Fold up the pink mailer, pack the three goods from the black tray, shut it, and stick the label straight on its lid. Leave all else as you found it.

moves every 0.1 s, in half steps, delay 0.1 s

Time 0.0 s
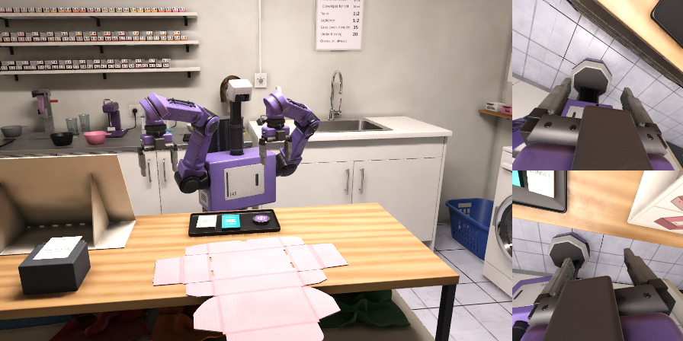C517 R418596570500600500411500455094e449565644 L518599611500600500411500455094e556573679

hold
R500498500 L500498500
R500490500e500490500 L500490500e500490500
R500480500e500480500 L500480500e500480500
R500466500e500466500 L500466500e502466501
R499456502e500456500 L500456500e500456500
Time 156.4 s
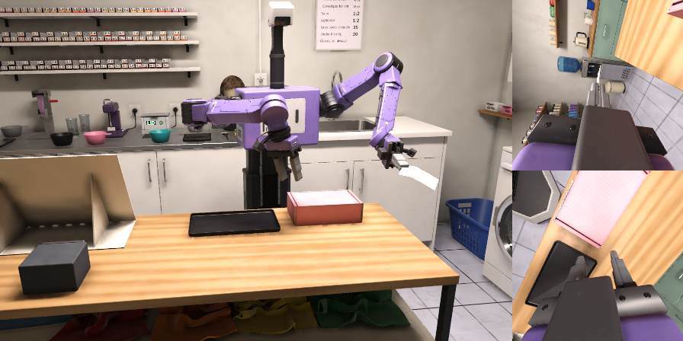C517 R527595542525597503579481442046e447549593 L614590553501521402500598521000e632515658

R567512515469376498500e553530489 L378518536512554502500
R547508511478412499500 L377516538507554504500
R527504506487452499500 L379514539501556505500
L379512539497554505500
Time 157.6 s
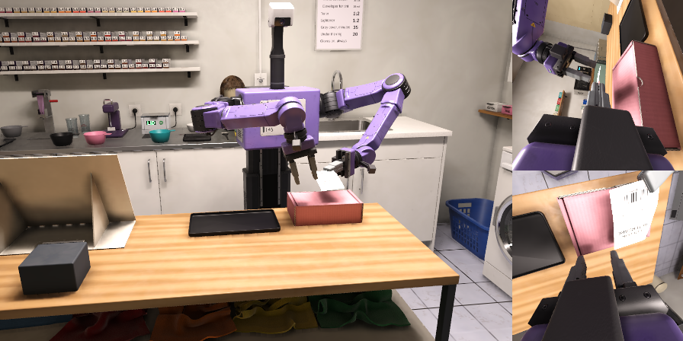C517 R538597544524597502597476508046e456554591 L556597571425506434504600505000e640536653

hold
L492506502496502502500
hold
hold
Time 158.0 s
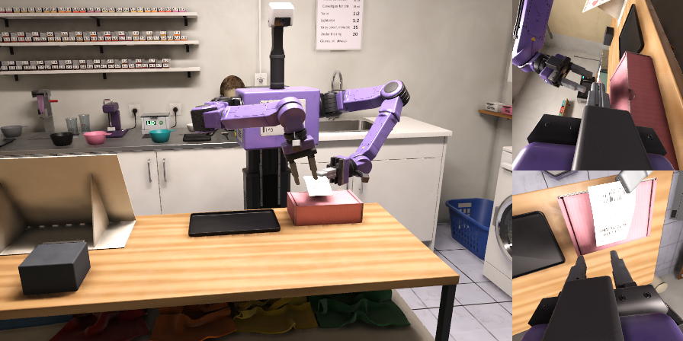C517 R538597544524597502597476508046e456554591 L551601571421500438500600500000e638542647

L500500500
hold
hold
R515514502499500509477 L501512494502500501500
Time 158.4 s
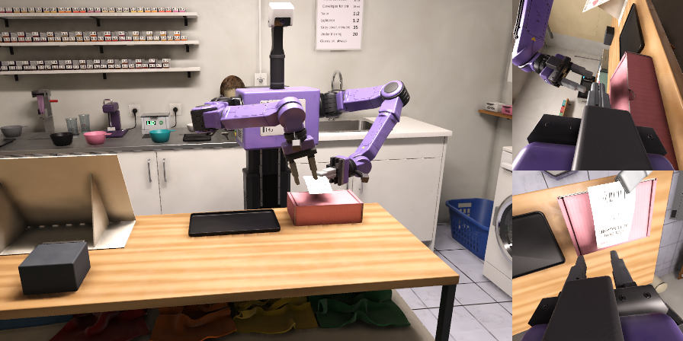C517 R538597544524597502597476508046e456554591 L551601571421500438500600500000e638542647

R530526503499500518500 L501524489504500500500
R545538505498500527500 L502536485509500501500
R550540506497500529500 L504538484515500502500
R552542506497500529500 L503534490527500502500
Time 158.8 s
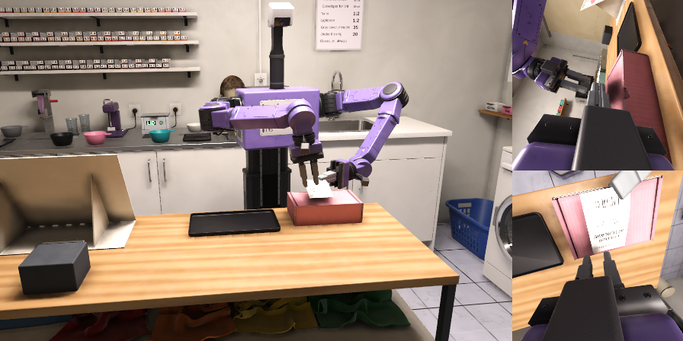C517 R542601545514599502599485508023e463554590 L551605569421502438500600503000e636544645

R547542506497500526500 L502526497536500502500
R532544504496500519500 L500516500530498501500
R517548503
R504550500e510528499
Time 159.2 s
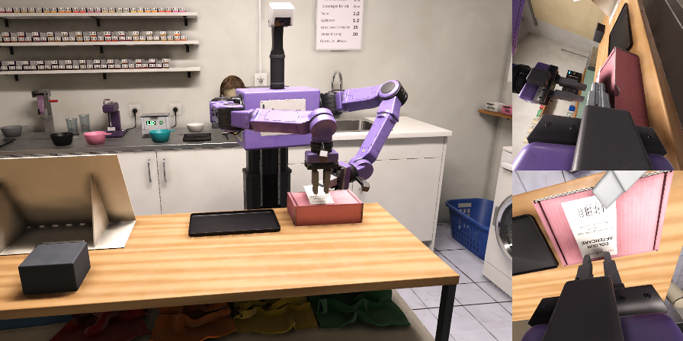C517 R550608546501600500600499509023e478554591 L552609569421511439498598519000e634541643

R500550500
R499536502
L500500500500500500510
L502498501500500500509
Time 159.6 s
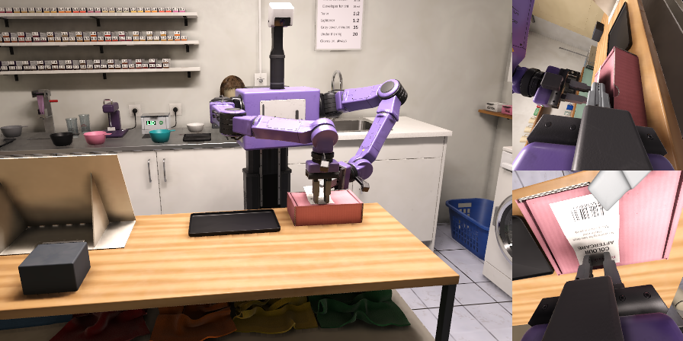C517 R550615546500600500600500509023e480558592 L552610568422512439498598521005e634541643

L502500504
R500506500 L512498516
L523494532502502501500
L533492542
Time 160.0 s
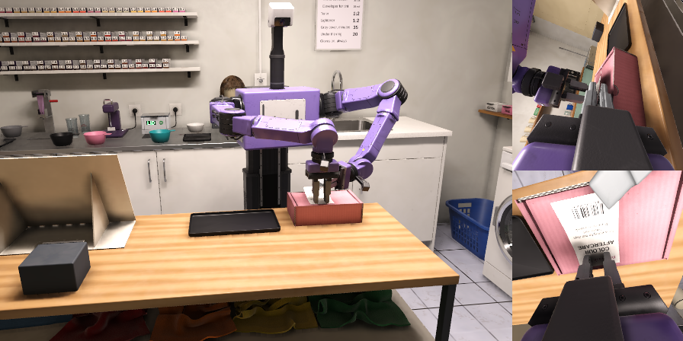C517 R550615546500600499600500509023e479558592 L553609570422512439498598521008e634541643

R499504502 L541488544503500502500e538486547
R497490517 L553484540
R496476535 L569474533
R495476553 L578466524
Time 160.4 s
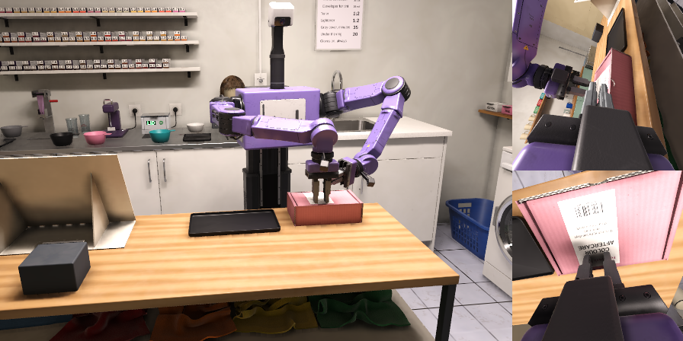C517 R550615547500600499600500509023e479557592 L560607577422512439498597522008e640538650

R493488561e465496494 L583458520
R495510548502500501500e472508496 L582454510
R498522531 L582452501
R497508526 L580450493
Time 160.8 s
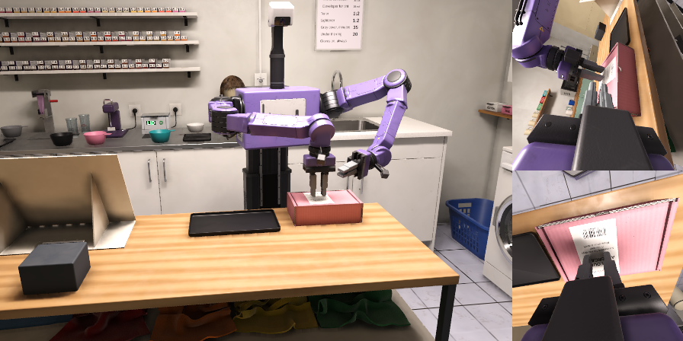C517 R549613556500600499600500509023e473556591 L574601580422512439498597522008e644532661

R496488535 L577450491500502500540
R496480551 L554462494500502500540
R494490559 L529478498500500500540
R495512548 L508492498500500500540
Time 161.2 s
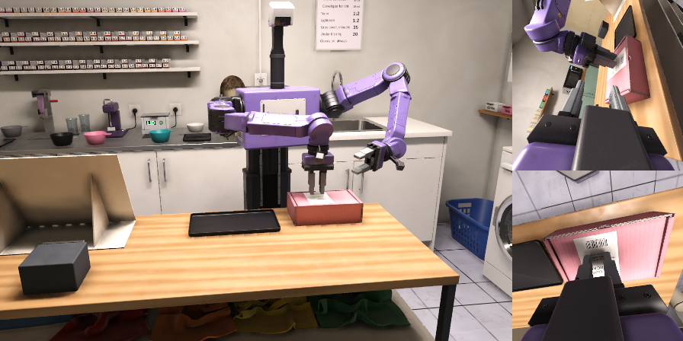C517 R548612561500600500600500509023e470555590 L585593579421512440498597522048e644525667

R497526526 L502500497500500500537
R499524509
R499508502
R497466501e496492500
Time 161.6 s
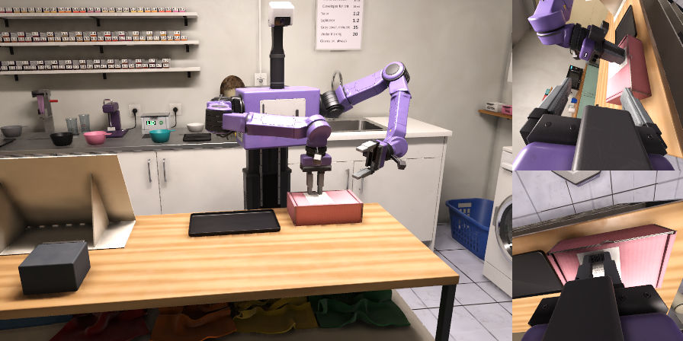C517 R548616566500600500600500509023e468555590 L586593579421512440498597523094e644525667

R488430500500500500540 Le502502504
R465410496500500500540 L499498502
R438416495500500500540
R414424492500500500540
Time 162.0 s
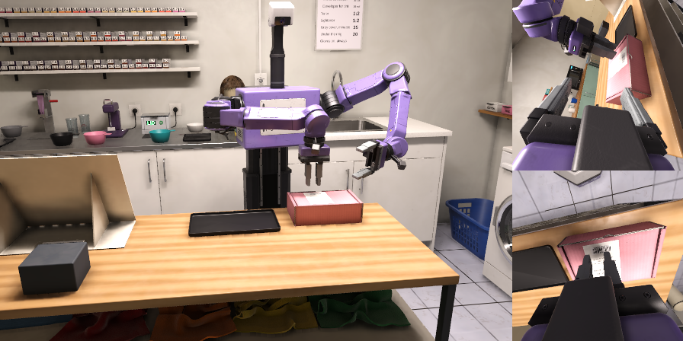C517 R545605566500600500600500509023e466552590 L586593579421512440498597523094e644525667

R403432493500500500540
R397436491500500500540
R404442491502500501530
R430460494
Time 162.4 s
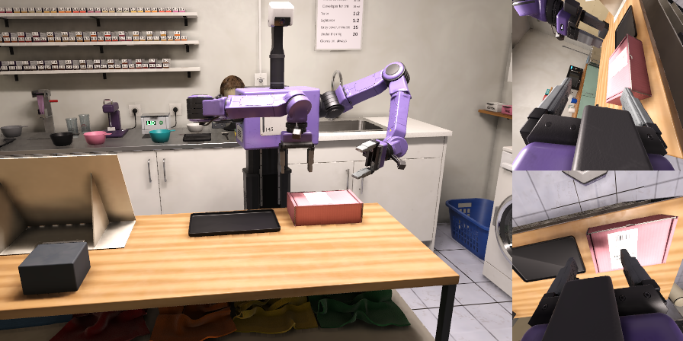C517 R530594565500600499600500509093e452546592 L585593579421512440498597522094e644525668

R463478497
hold
hold
hold
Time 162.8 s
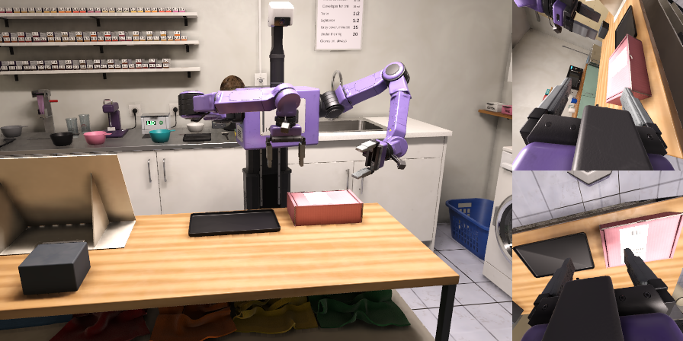C517 R523590564500600500600500509093e445543594 L586593579421512440498597522094e644525668

hold
hold
hold
hold
hold
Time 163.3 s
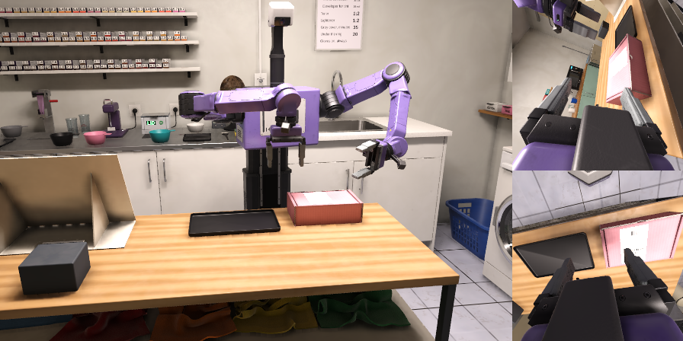C517 R523590564500600500600500509093e445543594 L586593579421512440498597522094e644525668

hold
hold
hold
hold
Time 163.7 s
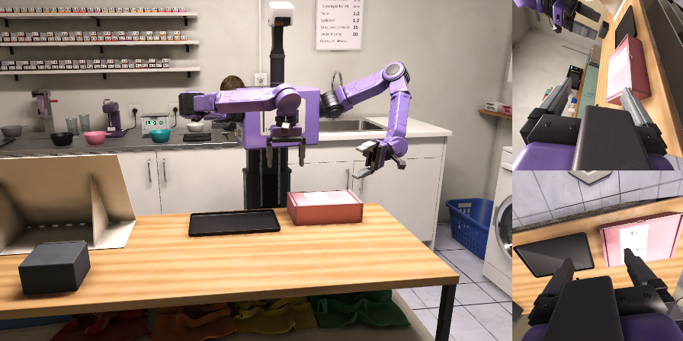C517 R523590564500600500600500509093e445543594 L586593579421512440498597522094e644525668

hold
hold
hold
hold
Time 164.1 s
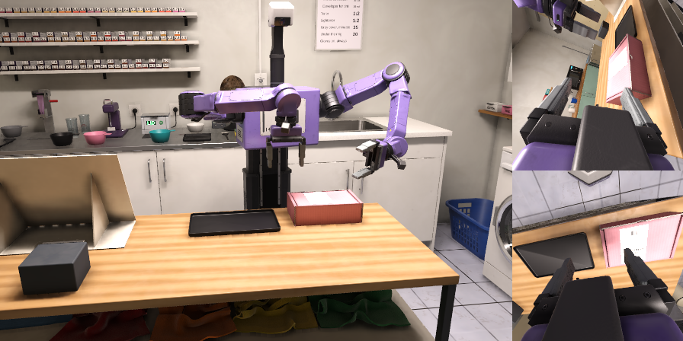C517 R523590564500600500600500509093e445543594 L586593579421512440498597522094e644525668

done
